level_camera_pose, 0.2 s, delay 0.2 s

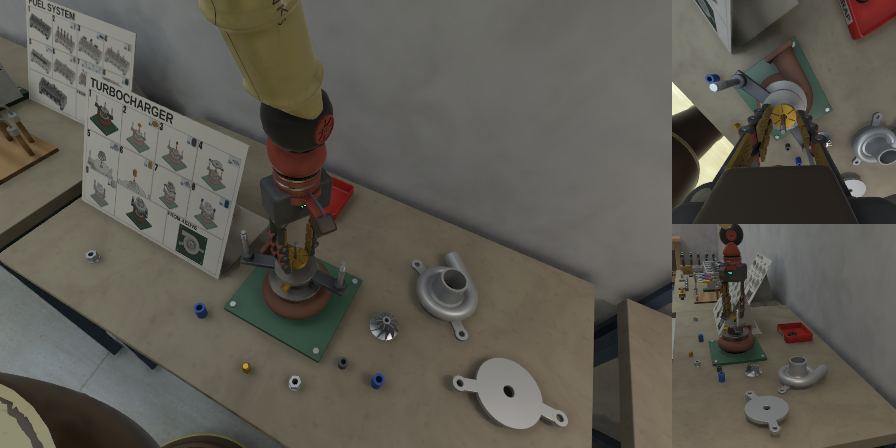R -25 507 341, 0 100 0, 84 0 54, 40. Base. Camera 672, 7 78 63, 100 -9 0
R494627335500600500584500554040 B500500500

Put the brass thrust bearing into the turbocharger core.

R494631335500600501584500554031
